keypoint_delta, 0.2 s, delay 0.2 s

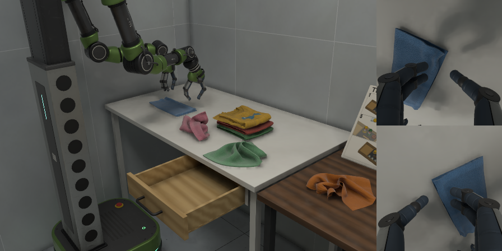R -1 622 1884, -15 99 3, -94 -13 -32, 38, tips 0 -28 146, 12 27 147, -12 27 147. L -138 623 2065, -1 99 -15, 57 13 81, 37, tips 0 28 146, 12 -27 146, -12 -27 147. Base. Camera 1479, -2 38 92, 100 5 0

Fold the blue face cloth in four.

R493497484494501498498498530t500501500i500500500m500500500 L481497499497500494529498489t500500500i500500501m500501500 B500500500
